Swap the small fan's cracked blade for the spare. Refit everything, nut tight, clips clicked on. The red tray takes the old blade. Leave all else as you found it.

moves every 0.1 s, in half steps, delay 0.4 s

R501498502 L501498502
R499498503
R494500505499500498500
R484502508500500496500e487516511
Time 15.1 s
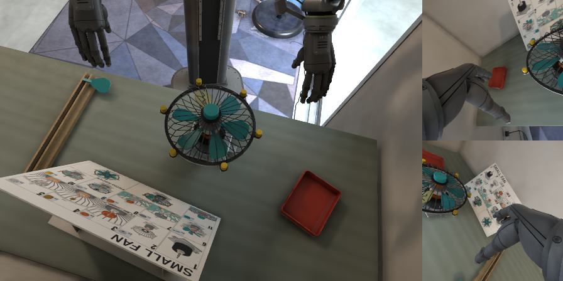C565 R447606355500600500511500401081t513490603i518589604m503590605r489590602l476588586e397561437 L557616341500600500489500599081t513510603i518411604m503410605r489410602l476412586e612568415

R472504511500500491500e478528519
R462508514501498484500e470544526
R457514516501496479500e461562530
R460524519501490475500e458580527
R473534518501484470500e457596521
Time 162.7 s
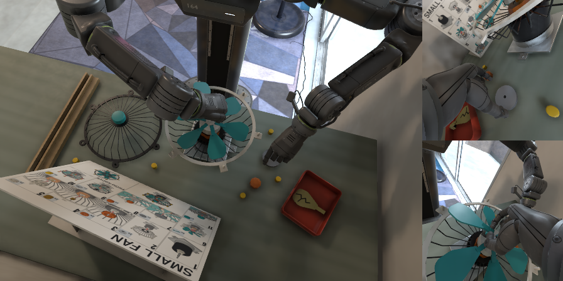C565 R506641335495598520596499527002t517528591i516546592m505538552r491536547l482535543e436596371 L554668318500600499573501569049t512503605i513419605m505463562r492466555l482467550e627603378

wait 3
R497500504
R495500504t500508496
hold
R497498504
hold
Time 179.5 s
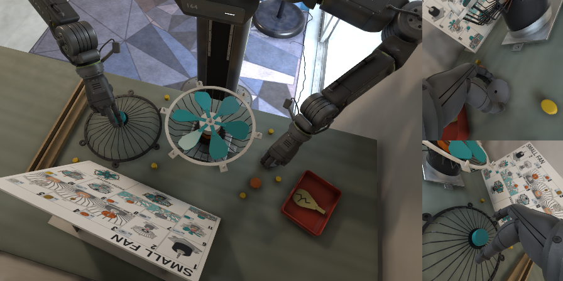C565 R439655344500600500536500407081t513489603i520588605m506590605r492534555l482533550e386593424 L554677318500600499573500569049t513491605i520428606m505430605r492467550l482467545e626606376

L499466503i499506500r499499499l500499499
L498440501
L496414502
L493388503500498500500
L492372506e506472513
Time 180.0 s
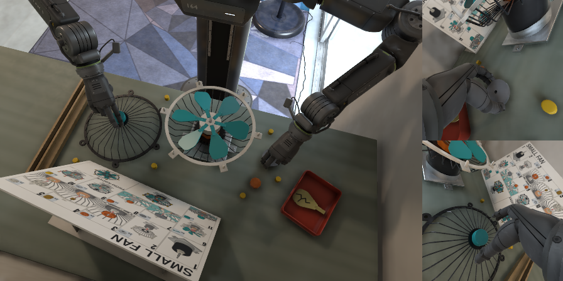C565 R439655343500600500536500407081t513489603i520588605m506590605r492534555l482533550e386593424 L554675318500600499573501569049t512491605i520428606m505430605r492466548l482466543e627605377

L487362506502496499500e503468507
L484360508502496499500e496464497
L460378513500488500500
L425412523500478500500
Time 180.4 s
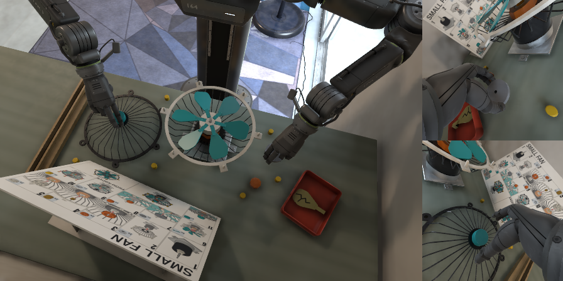C565 R439655343500600500536500407081t513489603i520588605m506590605r492534555l482533550e386593424 L553661318500600499572501569049t512491605i520428606m505430605r491465547l482465543e629602380

L391446532500468500500
L371470536500462500500
L363482537501458502500e398436403
L361486538499458503500
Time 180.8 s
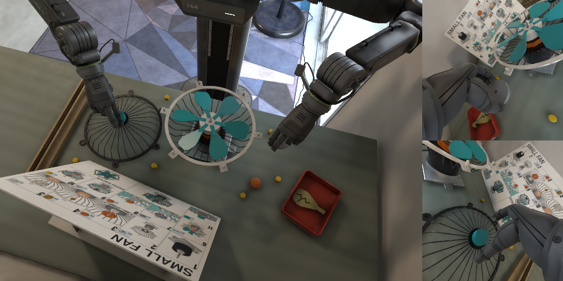C565 R439655344500600500536500407081t513489603i520588605m506590605r492534555l482533550e386593424 L549639319500600499569500572049t512491605i520428606m505430605r491465547l482465543e627596377

L367488538499458503500e365430414
L378490537499462503500e359424433
R501498502 L403498529499470503500e375426458
L434512521498480501500e407440478
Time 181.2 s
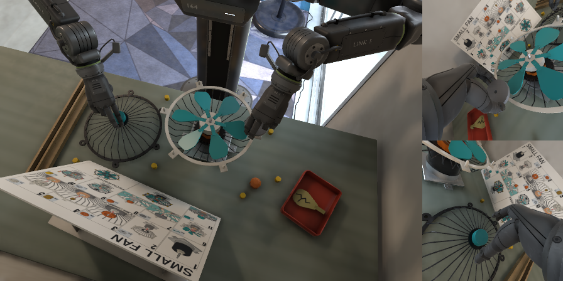C565 R439655343500600500536500407081t513489603i520588605m506590605r492534555l482533550e386593423 L531634324501600500555499584049t512491605i520428606m505430605r491465547l482465543e617589366

L466520512500488500500t502486499r500499499e442462490
Le471482496
hold
hold
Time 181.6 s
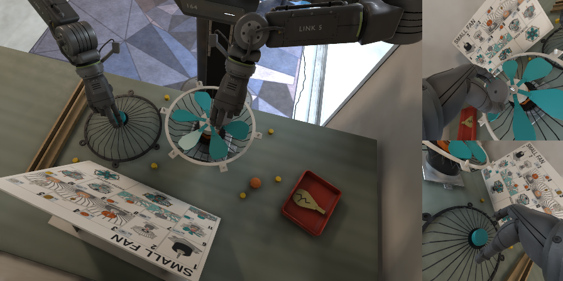C565 R439655343500600500536500407081t513489603i520588605m506590605r492534555l482533550e386593424 L509633330500600500534500594049t512491605i520428606m505430605r491465547l482465543e591574353

hold
hold
hold
hold
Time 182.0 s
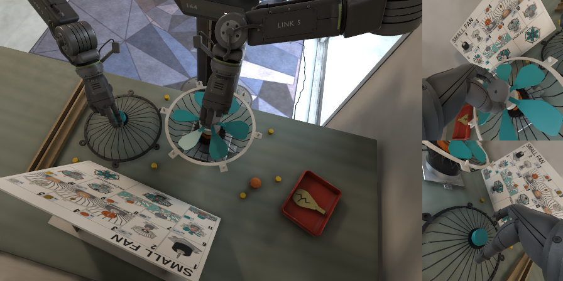C565 R439655343500600500536500407081t513489603i520588605m506590605r492534555l482533550e386593424 L506636331500600500530500595049t513491605i520428606m505430605r491464547l482465542e587572353

Lt500486498i500507499
hold
hold
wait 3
L503500501
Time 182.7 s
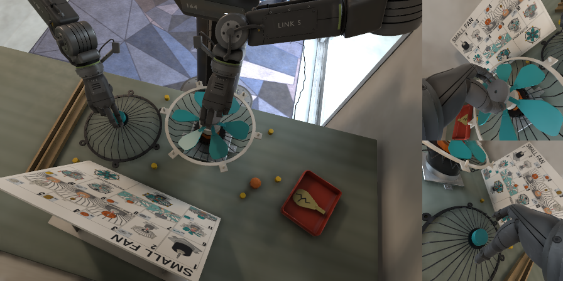C565 R439655343500600500536500407081t513489603i520588605m506590605r492534555l482533550e386593424 L506636331500600500531500595049t513491605i520428605m505430605r491464547l482465542e587572353

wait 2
L503502501
L503506501
L503510501
L503512501
L503514501
L504514503
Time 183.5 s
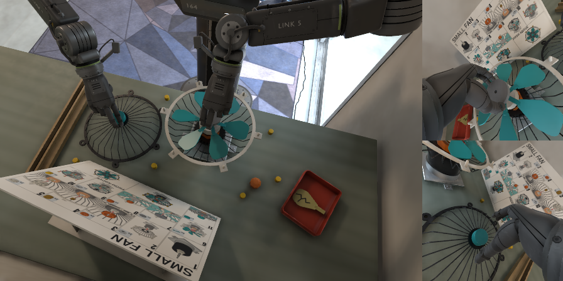C565 R439655343500600500536500407081t513489603i520588605m506590605r492534555l482533550e386593424 L506636330500600500531500595049t513491604i520428605m505430605r491464547l482465542e587572352

L502512504
L501512502
L501512502
L501512502
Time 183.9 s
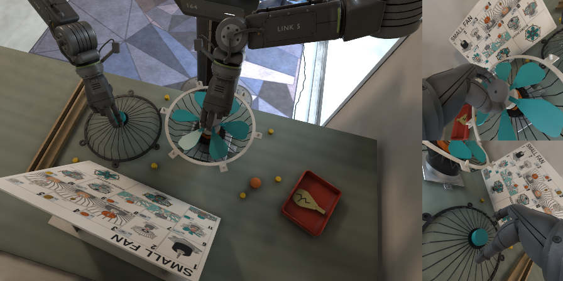C565 R439655343500600500536500407081t513489603i520588605m506590605r492534555l482533550e386593424 L506638330500600500530500595049t513491604i520428605m505430605r491464547l482465542e587574352

L503512501
L503512501
L503512501
L501510502
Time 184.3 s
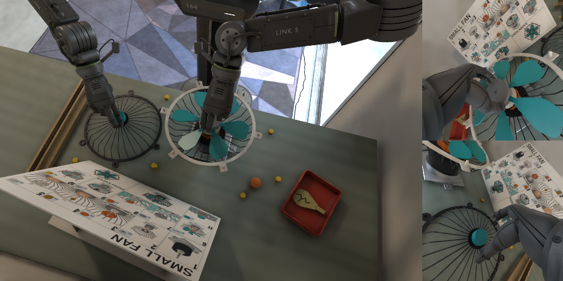C565 R439655343500600500536500407081t513489603i520588605m506590605r492534555l482533550e386593424 L506641330500600500531500595049t513491604i520428605m505430605r491464547l482465542e587575351

hold
hold
hold
Lt500493499i500503500m500504499
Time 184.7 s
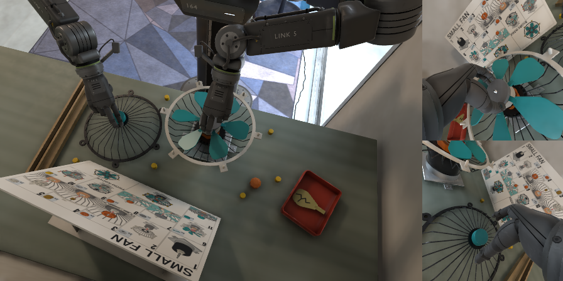C565 R439655343500600500536500407081t513489603i520588605m506590605r492534555l482533550e386593424 L507643330500600500530500595049t513491604i520428605m505430605r491464547l482465542e587576351

Lt500501500i500501500m500501500
Li500499500m500499500
Lt500501500i500498500m500498500
Lt500501500i500497500m500497500
Lt500502500i500497500m500497500
Lt500508500i500492500m500492500r500501503l500500502
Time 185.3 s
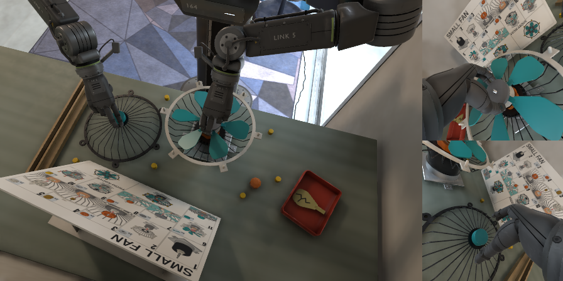C565 R439655343500600500536500407081t513489603i520588605m506590605r492534555l482533550e386593424 L506643330500600500531500595052t513493604i520428605m505430605r491464547l482465542e587576350

R501498502 Lt500509500i500491500m500491500l500501503
Lr500502506l501502505
Li500499500r500500504l500501503
Lr500500502
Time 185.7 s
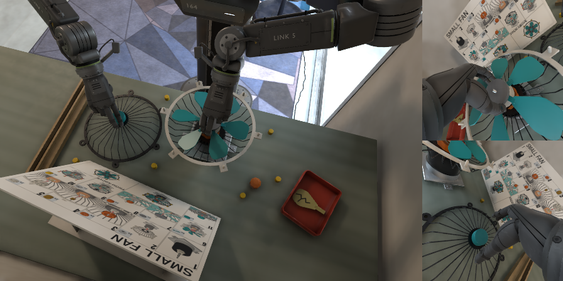C565 R439655343500600500536500407081t513489603i520588605m506590605r492534555l482533550e386593424 L506643330500600500531500595059t513496604i520423605m505425605r491464547l482465543e586576350

Lr500500502l500500501
L504490503l500500501
L502476504
L510460493498506501500t500493500i500506500m500506500r500500502l501500502
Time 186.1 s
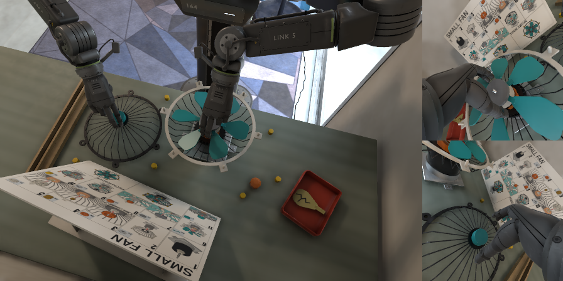C565 R439655343500600500536500407081t513489603i520588605m506590605r492534555l482533550e386593424 L506643330500600500531500595072t513503604i520418605m505418605r491465552l481467547e586576350

L526452476498518501500t500487500i500511500m500512500e548488526
L549460454500536500500t500493500i500504500m500505500e579506535
L574476433500552500500t500493500i499503500m500503500e600528543
L590492419500562500500t500498500i500502500m500502500e603546543
L597498411500568500500t500497500i500501500m500502500
